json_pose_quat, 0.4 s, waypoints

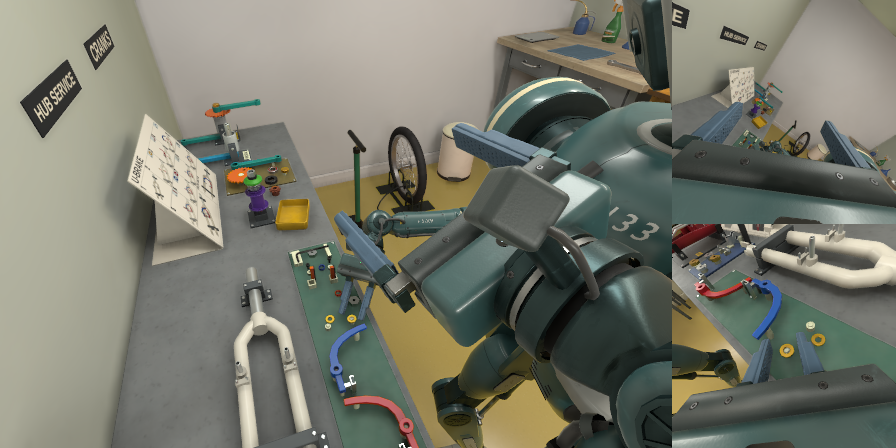R 371 -183 859, 37 75 -55, 90 -45 0, 35. L 338 69 1357, 38 -92 -7, -85 -37 38, 110. Base. Camera 403 309 1518, -1 -77 -63, -100 6 -5
{"right": {"position": [0.371, -0.183, 0.859], "rotation": [0.249, -0.749, -0.464, -0.402], "gripper": 0.035}, "left": {"position": [0.338, 0.069, 1.357], "rotation": [0.484, 0.675, -0.282, 0.480], "gripper": 0.110}, "base": [0.000, 0.000, 0.000]}

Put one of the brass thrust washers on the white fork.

{"right": {"position": [0.371, -0.183, 0.849]}, "left": {"position": [0.338, 0.069, 1.358]}}
